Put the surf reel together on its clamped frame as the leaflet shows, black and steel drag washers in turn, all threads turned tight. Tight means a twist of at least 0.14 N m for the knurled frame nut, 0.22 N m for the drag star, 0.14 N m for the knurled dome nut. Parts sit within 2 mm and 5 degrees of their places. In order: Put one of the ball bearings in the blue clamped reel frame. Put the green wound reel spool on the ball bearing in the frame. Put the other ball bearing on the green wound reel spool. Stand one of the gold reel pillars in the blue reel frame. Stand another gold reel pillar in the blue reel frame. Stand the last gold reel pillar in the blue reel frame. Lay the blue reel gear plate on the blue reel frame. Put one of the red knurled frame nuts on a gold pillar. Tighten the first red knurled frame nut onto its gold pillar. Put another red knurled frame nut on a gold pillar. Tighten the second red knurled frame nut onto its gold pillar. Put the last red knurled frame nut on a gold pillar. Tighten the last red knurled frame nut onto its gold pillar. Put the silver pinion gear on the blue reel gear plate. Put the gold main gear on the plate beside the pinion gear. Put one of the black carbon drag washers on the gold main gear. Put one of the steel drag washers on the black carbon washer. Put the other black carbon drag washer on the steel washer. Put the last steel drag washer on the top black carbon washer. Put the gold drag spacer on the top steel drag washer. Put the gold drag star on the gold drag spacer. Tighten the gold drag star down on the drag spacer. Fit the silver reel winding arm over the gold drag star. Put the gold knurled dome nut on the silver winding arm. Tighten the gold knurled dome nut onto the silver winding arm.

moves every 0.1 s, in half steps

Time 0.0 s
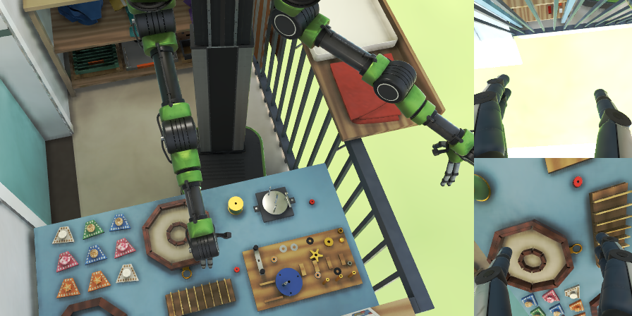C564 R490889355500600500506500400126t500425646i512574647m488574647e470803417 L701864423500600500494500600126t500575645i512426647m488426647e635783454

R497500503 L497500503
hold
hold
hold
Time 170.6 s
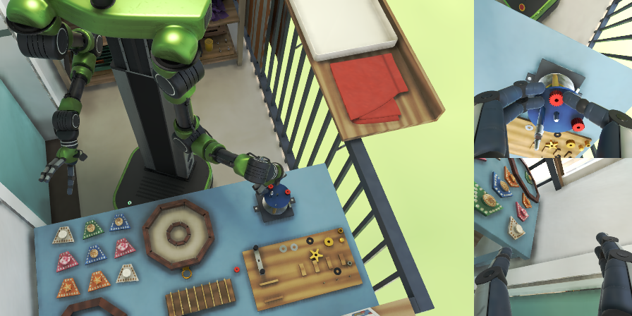C564 R355883409479514403471405492126t500425646i512574647m488574647e370853546 L547896412500600500585500553023t500521630i512481631m488481630e472874454

hold
hold
Lt500498500
L497502497
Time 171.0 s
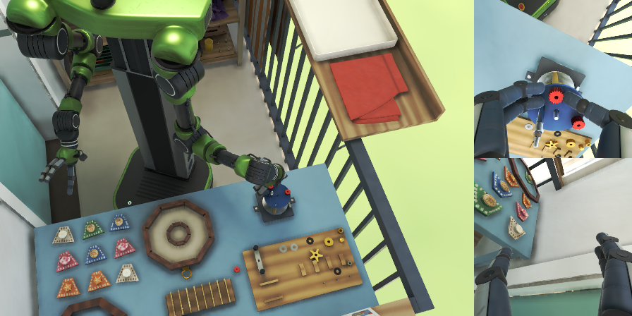C564 R355883408479514403471405492126t500425646i512574647m488574647e370853546 L548896412500600500585500553024t500522630i512481631m488481630e472874454

L498502485
L495502470t500497499
L484502464
L469502466t500496498
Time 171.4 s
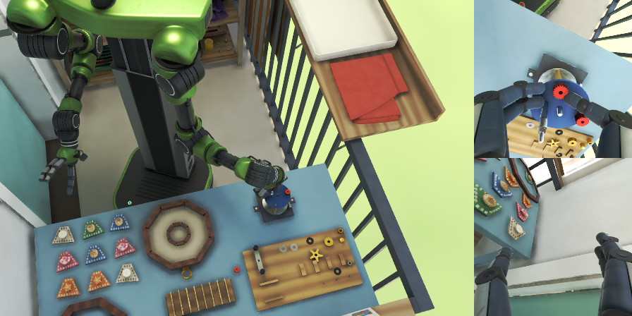C564 R355883408479514403471405492126t500425646i512574647m488574647e370853546 L548895409500600500585500553025t500523631i512481631m488481630e474874453

L450502481t500494497
L438502502
L449502535t500494497
L475502559t500497499
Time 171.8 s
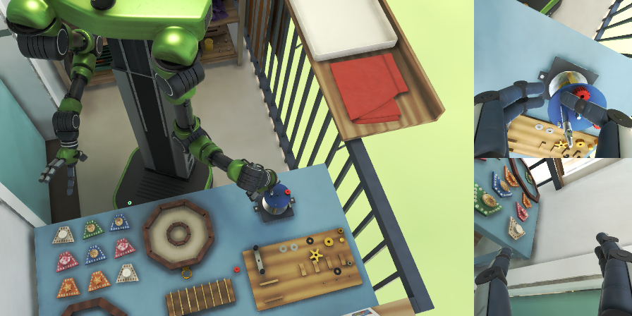C564 R354883408479515403471405492126t500425646i512574647m488574647e370853546 L540896407500600500585499552020t500518628i512481631m488481630e470874456

L515502552t500501501
L544504532t500503501
L551504504t500503501
L545502484t500502501
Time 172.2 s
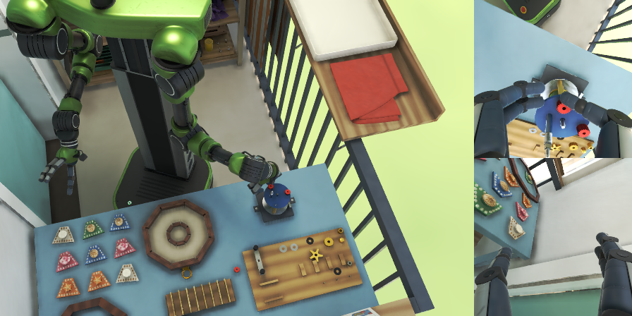C564 R354883408479514403471405492126t500425646i512574647m488574647e370853546 L544896414500600500585500553020t500518628i512481631m488481630e469874457

L530500468t500502501
L515502457
L493504455
L472504460
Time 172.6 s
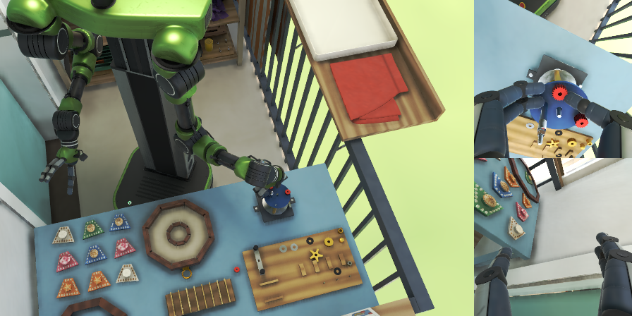C564 R355883408479514403471405492126t500425646i512574647m488574647e370852546 L548896409500600500585500553026t500524631i512481631m488481630e473874453

L450502478t500495499
L438502500t500493498
L448502536t500492497
L473502562
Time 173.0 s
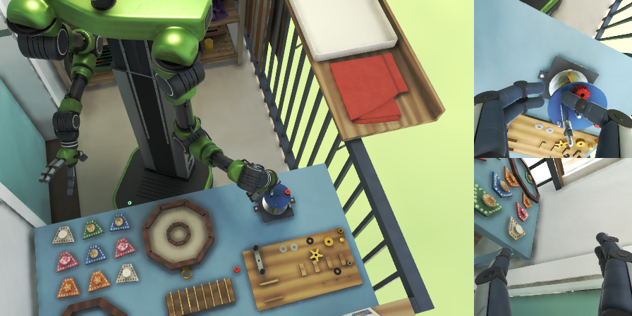C564 R355883408479515403471405492126t500425646i512574647m488574647e370853546 L540896407500600500585499552021t500519629i512481631m488481630e470874455

L512502555t500499500
L542504531t500501501
L551504504t500502501
L545504484t500502501
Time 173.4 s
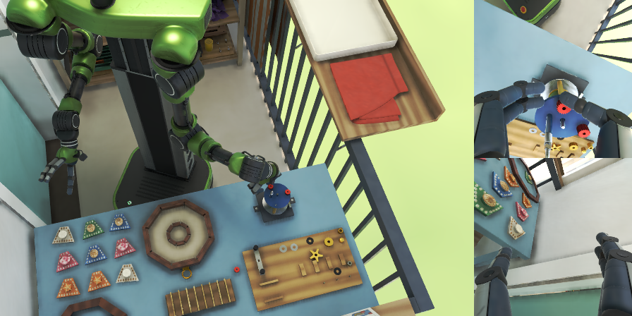C564 R355883408479514403471405492126t500425646i512574647m488574647e370853546 L544896414500600500585500553020t500518629i512481631m488481630e469874457

L530502468t500503501
L514502456
L493502455t500499499
L472502460
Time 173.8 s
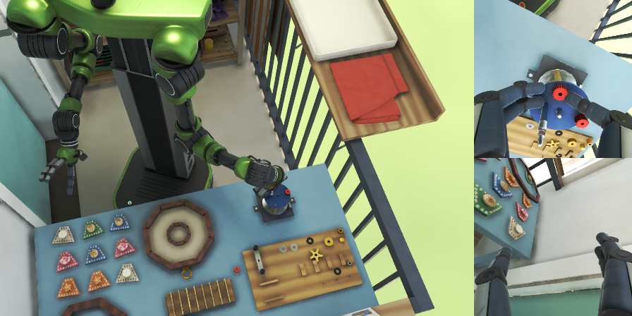C564 R355883408479514403471405492126t500425646i512574647m488574647e370853546 L547896409500600500585500553026t500524631i512481631m488481630e473874453

L450502478t500495498
L438502500t500493497
L448502536t500492497
L471502563t500494498
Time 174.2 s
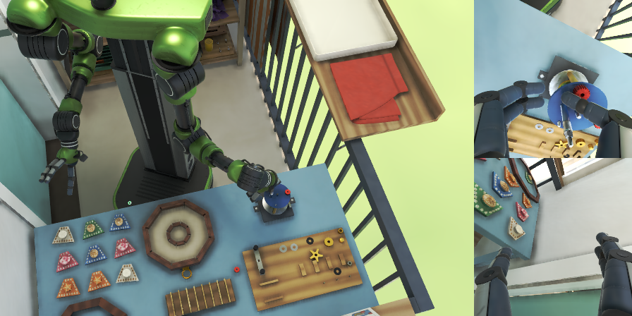C564 R355883408479515403471405492126t500425646i512574647m488574647e370852546 L540896407500600500585500552021t500519628i512481631m488481630e470874455

L514502562t500498500
L544504544t500501501
L559502513497498506500t500503501
L555500491496498510500
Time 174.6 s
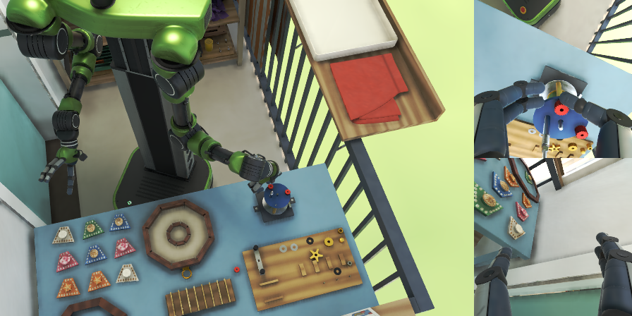C564 R355883408479514403471405492126t500425646i512574647m488574647e370853546 L544896415499600499585501553020t500518629i512481631m488481630e469874457

L539498487
L519498491497500506500
L508500497
hold
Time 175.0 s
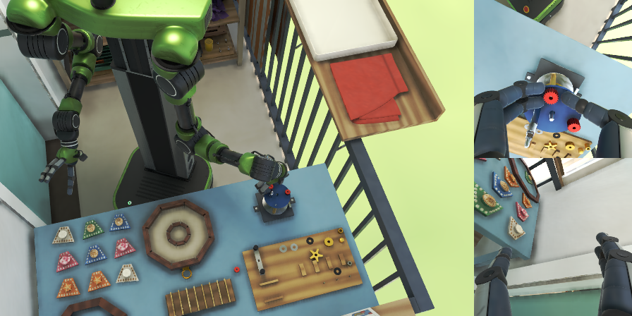C564 R355883408479514403471405492126t500425646i512574647m488574647e370853546 L549896413495600498584505553022t500520629i512481631m488481630e474874453

hold
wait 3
L499504499
hold
hold
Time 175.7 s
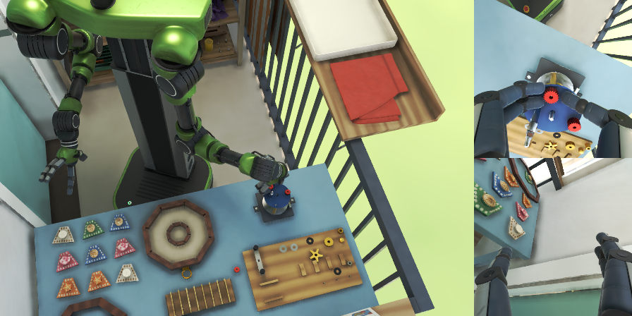C564 R355883408479514403471405492126t500425646i512574647m488574647e370853546 L549896413495600498585505553022t500520629i512481631m488481630e474874453

hold
hold
L482502508503500494500
L469500513504500490500
L480500501505500491500
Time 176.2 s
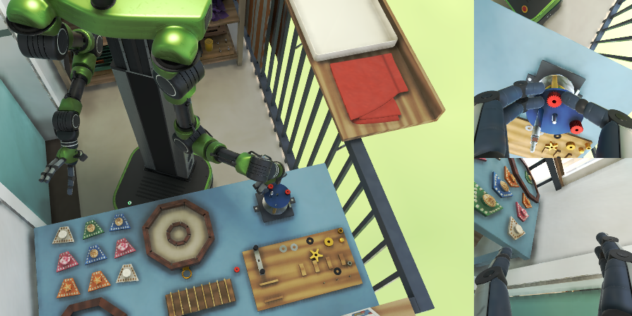C564 R355883408479514403471405492126t500425646i512574647m488574647e370853546 L546896414498600499585502553022t500520629i512481631m488481630e472874454

L499502483
L511502467
L508504459
L491504456t500498500
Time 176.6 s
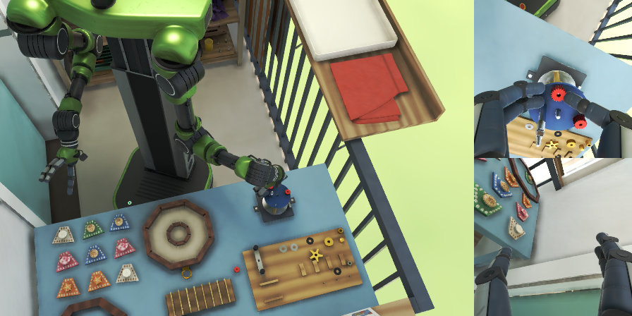C564 R355883408479514403471405492126t500425646i512574647m488574647e370852546 L548896410500600500585500553025t500523630i512481631m488481630e473874453

L472502460
L450502478t500495499
L439502501500500500500t500493498
L450502536
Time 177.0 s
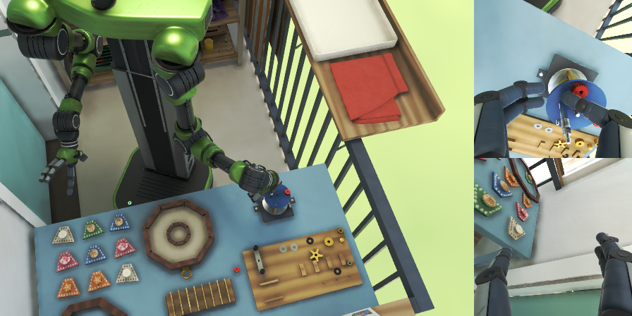C564 R355883408479515403471405492126t500425646i512574647m488574647e370853546 L541896406500600501585500553021t500519630i512481631m488481630e472874453

L476502562t500496498
L514502556t500500499
L542504531t500502500
L551504504
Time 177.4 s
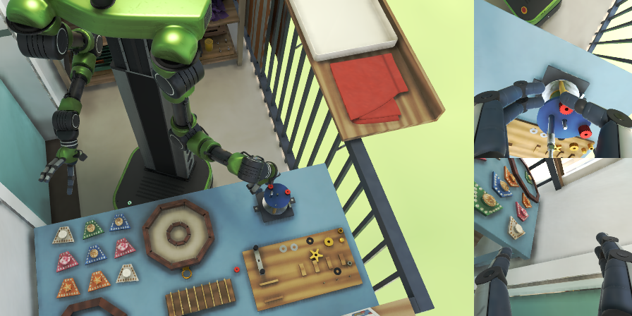C564 R354883408479514403471405492126t500425646i512574647m488574647e370853546 L543896414500600500585500553021t500518629i512481631m488481630e468874458

L545504484t500502501
L530502468
L517500455t500501501
L495502452
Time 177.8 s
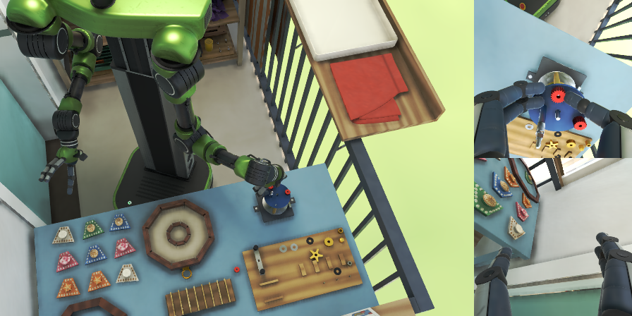C564 R355883409479514403471405492126t500425646i512574647m488574647e370853546 L548896410500600500584500554026t500524631i512481631m488481630e473874454

L480502457t500497499
L487502469t500494498
L506502484
L523502510t500494497
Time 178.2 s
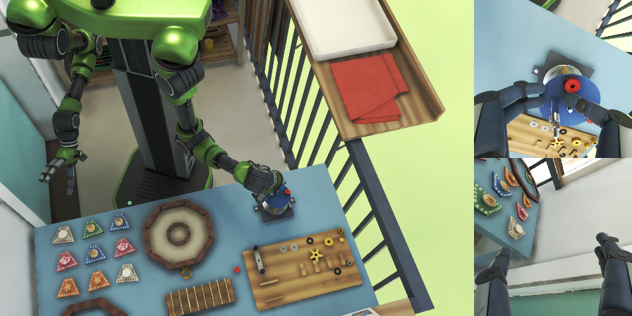C564 R354883408479514403471405492126t500425646i512574647m488574647e370853546 L547896405500600500585500553022t500520630i512481631m488481630e475874451

L528502531500498500500t500498499
L516502542500488500500t500501500
L502502542500480500500
L496502531500480500500m500504499
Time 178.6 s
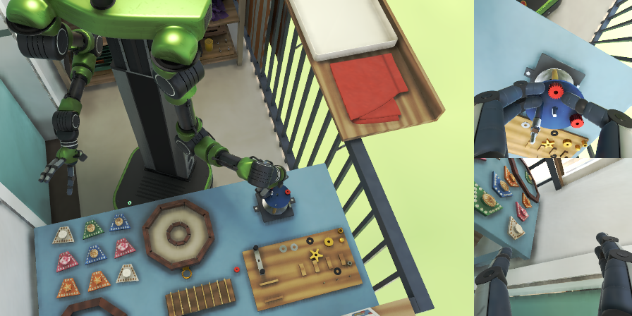C564 R354883408479514403471405492126t500425646i512574647m488574647e370853546 L549896411500600500581500558023t500520629i512481631m488479631e474874452

L495502517500486500500
hold
hold
hold
Lt500496500i500504500m500504500
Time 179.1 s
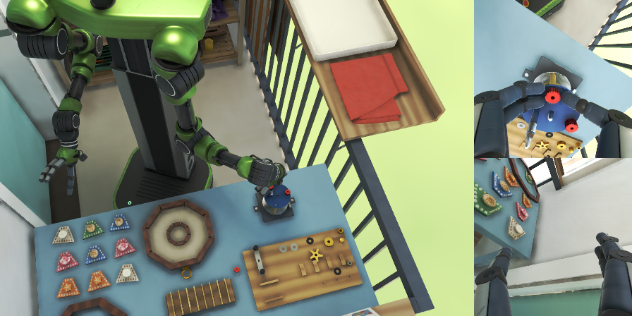C564 R355883408479514403471405492126t500425646i512574647m488574647e370853546 L549896413500600500579500562022t500520629i512481631m488481631e474874453

Lt500495500i500505500m500505500
Li500505500m500505500
Lt500500501i500505500m500505500
Lt500501500i500505500m500505500
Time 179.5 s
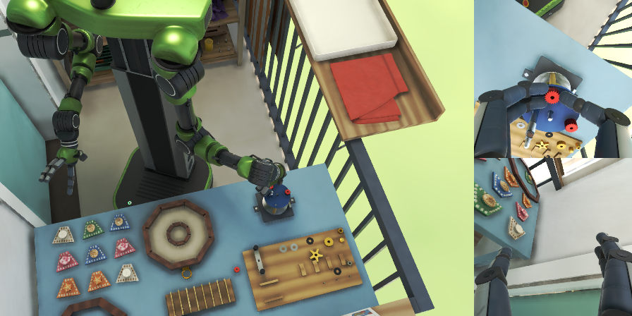C564 R355883408479514403471405492126t500425646i512574647m488574647e370853546 L549896413500600500579500562014t500517630i512486631m488486631e474874453

Li500505500m500505500
Li500505500m500500499
Lt500495497i500502498m500503498
L501502501t500488493i500506496m500507495
